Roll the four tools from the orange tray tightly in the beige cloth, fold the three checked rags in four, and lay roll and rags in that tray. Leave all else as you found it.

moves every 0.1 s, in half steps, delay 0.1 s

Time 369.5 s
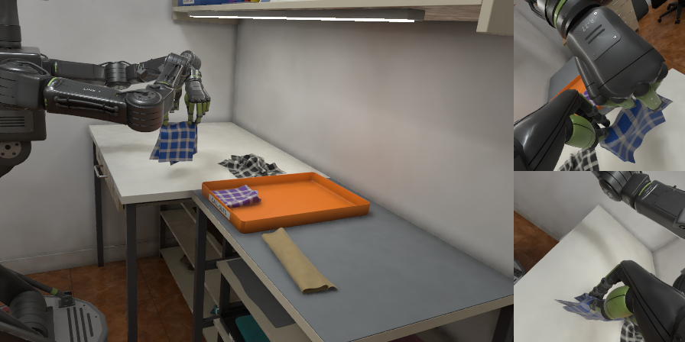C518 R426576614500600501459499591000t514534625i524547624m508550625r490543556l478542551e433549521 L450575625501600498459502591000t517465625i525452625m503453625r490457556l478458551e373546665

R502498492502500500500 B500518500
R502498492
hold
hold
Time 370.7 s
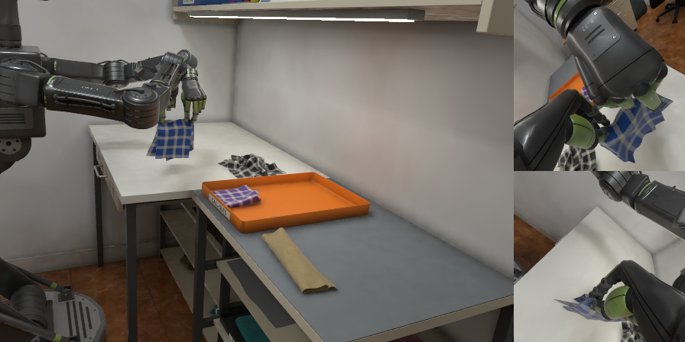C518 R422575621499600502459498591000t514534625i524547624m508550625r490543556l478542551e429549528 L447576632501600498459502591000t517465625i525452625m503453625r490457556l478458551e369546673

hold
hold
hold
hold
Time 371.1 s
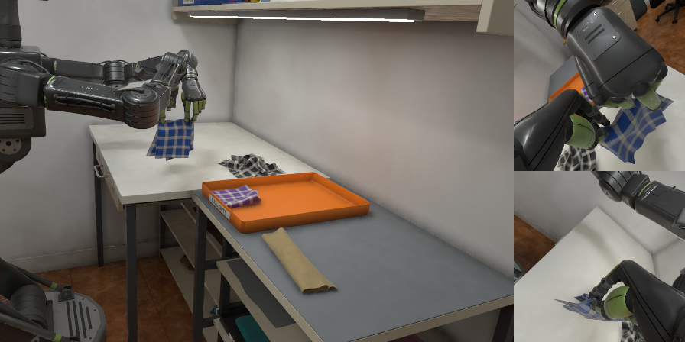C518 R422575621499600502459498591000t514534625i524547624m508550625r490543556l478542551e429549528 L447576632501600498459502591000t517465625i525452625m503453625r490457556l478458551e369546673

hold
hold
hold
hold
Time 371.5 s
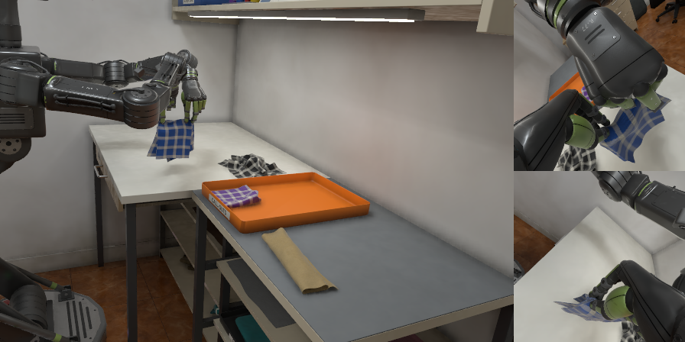C518 R422576621499600502459498591000t514534625i524547624m508550625r490543556l478542551e429549528 L447575632501600498459502591000t517465625i525452625m503453625r490457556l478458551e369546673

hold
hold
hold
hold
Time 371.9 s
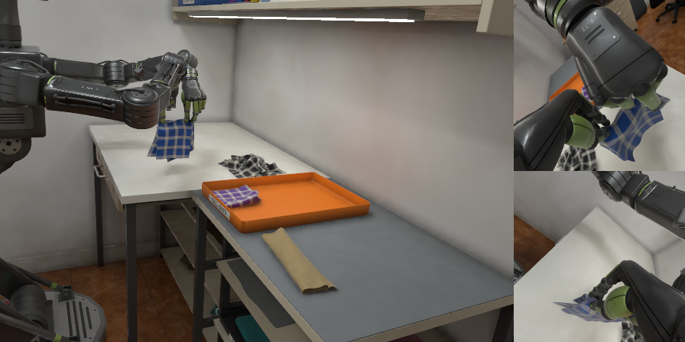C518 R422576621499600502459498591000t514534625i524547624m508550625r490543556l478542551e429549528 L447575631501600498459502591000t517465625i525452625m503453625r490457556l478458551e369546673

hold
hold
hold
hold
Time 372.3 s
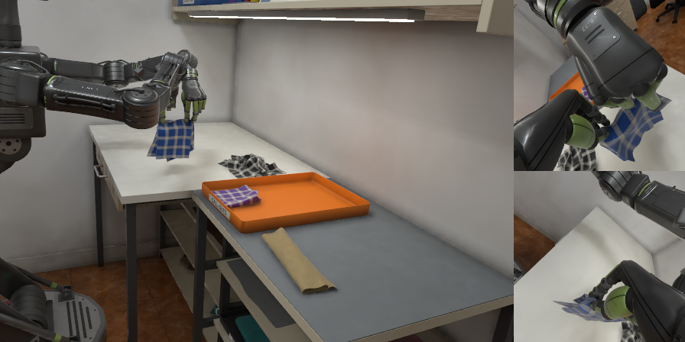C518 R422576621499600502459498591000t514534625i524547624m508550625r490543556l478542551e429549528 L447575631501600498459502591000t517465625i525452625m503453625r490457556l478458551e369546673

hold
hold
hold
hold
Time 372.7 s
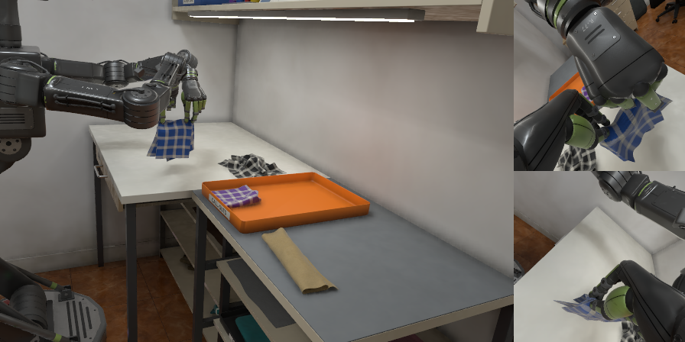C518 R422576621499600502459498591000t514534625i524547624m508550625r490543556l478542551e429549528 L447575631501600498459502591000t517465625i525452625m503453625r490457556l478458551e369546673

hold
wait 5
Li495510496
L498496502t500488495i498501499m503499498r500501502l500501501
L498492502500498500500t499505499i500485502m503485501r500501504l501501503
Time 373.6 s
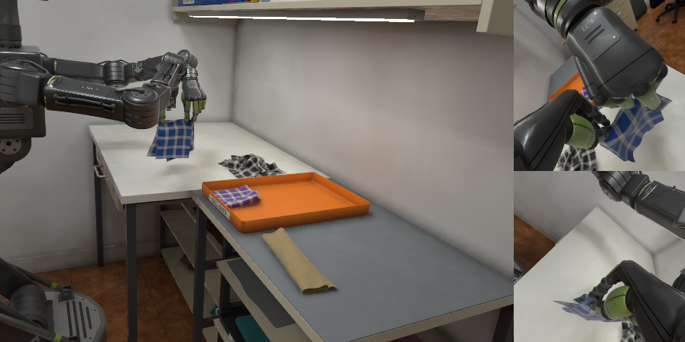C518 R422576621499600502459498591000t514534625i524547624m508550625r490543556l478542551e429549528 L447575632501600498459502591000t517465625i525452625m503454625r490457556l478458551e369546673

L496490501t498517500i502475501m502472501r500504507l501502507
L495486505498496500500t498521500i500473499m501477500r500502508l500501505
L496480509494492499500t499516501i499483499m501482500
L497472516488486499500t500507500i499492499m501493500l500500502
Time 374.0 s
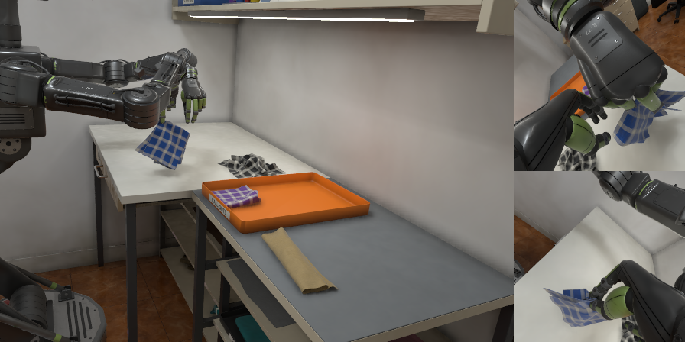C518 R422576621499600502459498591000t514534625i524547624m508550625r490543556l478542551e429549528 L447573632501600497456503590038t515480624i525427626m506428625r490460564l478460557e368546674

R498496500 L495466523482480500500t500501500
R500494500500502500500 L491470533480476500500i500499500r500500501
R504490499500504500500 L485478540478474499500l500500501
R506486499500508500500 L480488547478474499500
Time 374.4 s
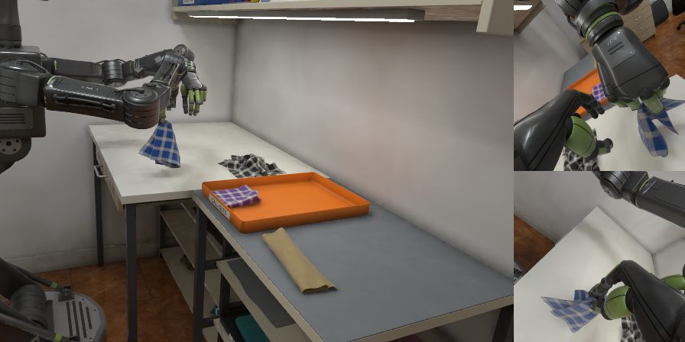C518 R423575621499600502460498591000t514534625i524547624m508550625r490543556l478542551e429549528 L446567638502599485443514581045t515483624i524423625m507423625r490460566l478460558e363548681

R509484498500508500500 L476494552478474499500
R509484498500508500500 L476496554475472501500l501501501
R509484496500508498500 L476498554475472501500
R509484496500510498500 L476498554478474499500e445522537
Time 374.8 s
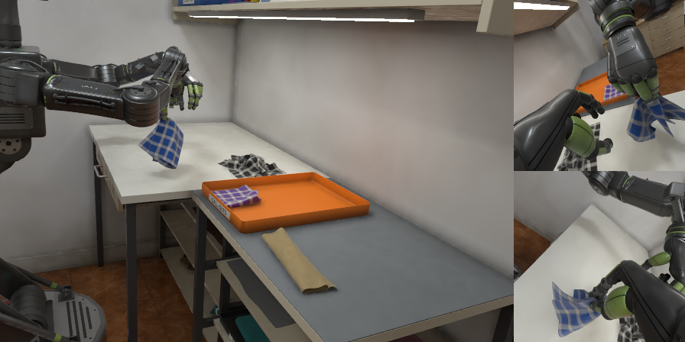C518 R425572621499600502465498594000t514534625i524547624m508550625r490543556l478542551e430547527 L442566648507595468428527564045t515483624i524423626m507423625r490460566l479461559e352555690

R511484496500510500500 L476498554478474499500
R511484496500508500500 L476498552477472501500
R511484496500508500500 L475500548475472501500
R513484499500510500500 L473502539476472499500
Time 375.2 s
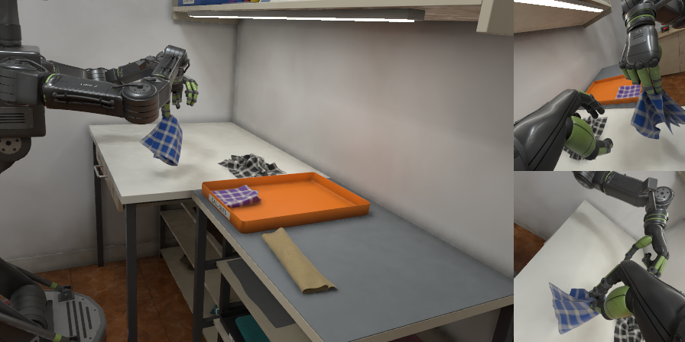C518 R427570621499600501471498596000t514534625i524547624m508550625r490543556l478542551e430546527 L438566658514589456418535546045t515483624i524423626m507423625r490460566l479461560e342558696

R516484501500512500500 L473506529478472499500
R518484502500514500500 L473510519478472499500
R520486502502514498500 L473514511477474501500
R522486505502514498500 L472516508477474501500
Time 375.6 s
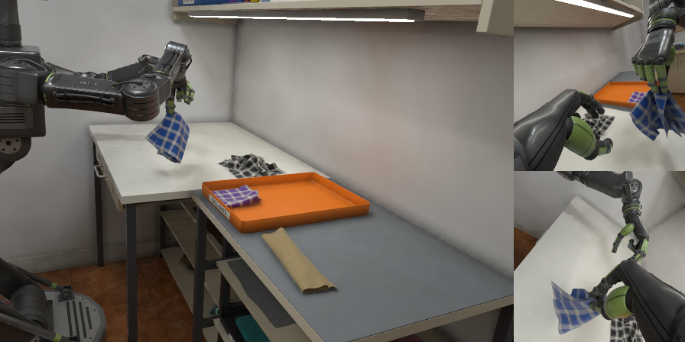C518 R431567621499600501479499598000t514534625i524547624m508550625r490543556l478542551e430544527 L433567665525580446412542521045t515483624i524423626m507423625r490460566l479461560e329564700

R522486505500514500500 L472516506478472499500
R522486505500514500500 L472514506476472499500e438506511
R522486505500516500500 L472514506476472499500
R522486505500516498500 L472516508477472501500
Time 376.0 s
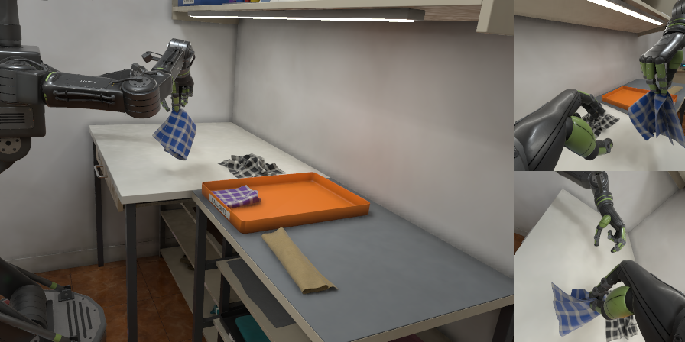C518 R436564623500600502489498599000t514534625i524547624m508550625r490543556l478542551e430542528 L427570667537570439410543495045t515483624i524423626m507423625r490460566l479461560e315567703

R520486504500514498500 L472514506477472501500
R520486502500514500500 L474514507478472499500
R522486503500514500500 L472516504478474499500
R522488503500514498500 L476514499477476501500
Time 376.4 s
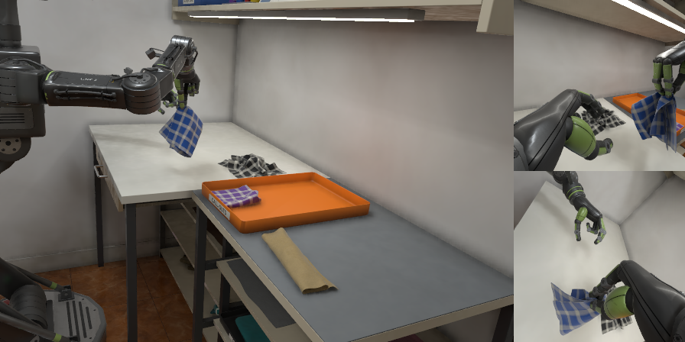C518 R440562624500600501500499600000t514534625i524547624m508550625r490543556l478542551e430540529 L422573669550559437414540469045t515483624i524423626m507423625r490460566l479461560e303565705

R520488504502514498500 L479512491477476501500e470538485
R517488506502512500500 L483512482478474499500e478576469
R517490506500512500500 L487514477478472499500e484600451
R517490506500512500500 L489512473476472499500e493606439
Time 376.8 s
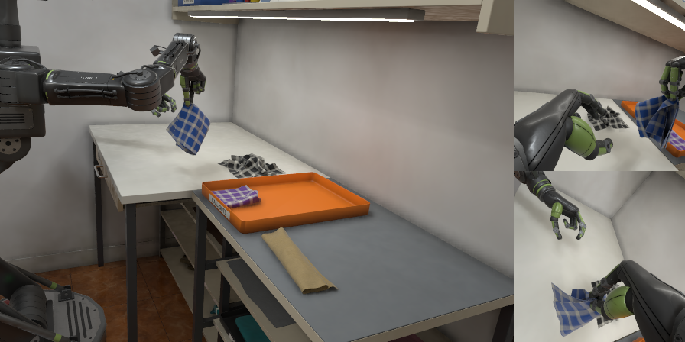C518 R445560626500600502510498599000t514534625i524547624m508550625r490543556l478542551e430538531 L418577668561549438421533448045t515483624i524423626m507423625r490460566l479461560e296572701

R518490504500514500500 L487514473476470499500e497604430
R520492504500514498500 L488514471478470499500e502598423
R517490506500512498500 L490512469478472499500e506592413
R517490508502512500500 L490514469478472499500
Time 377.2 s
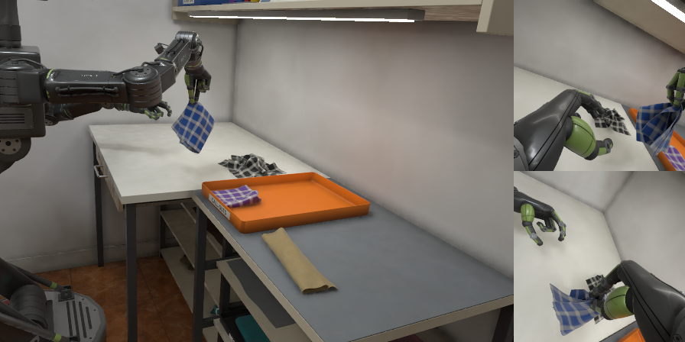C518 R450558628501600501521498598000t514534625i524547624m508550625r490543556l478542551e430536534 L416580662576537446437521425045t515483624i524423626m507423625r490460566l479461560e295599682

R517490506502512500500 L490514469477472501500
R517492506500512498500 L490514469477474501500
R515492505500512498500 L490510471480474500500
R513492505500510500500 L491508477484480499500
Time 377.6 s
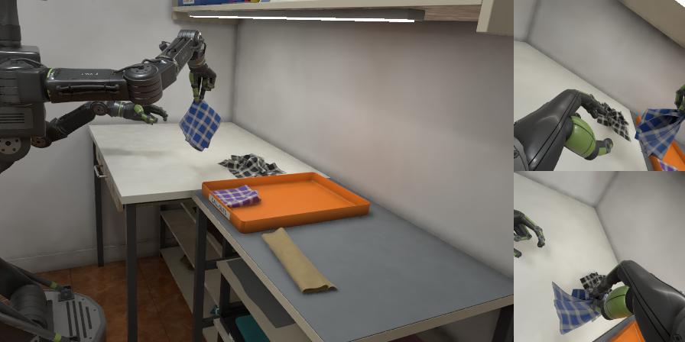C518 R453557629501600502529498596000t514534625i524547624m508550625r490543556l478542551e430535536 L414583657584530455451508413045t515483624i524423626m507423625r490460566l479461560e296610666

R507492504500506500500 L494506482488486499500
R504496501
R500498500500502500500
hold
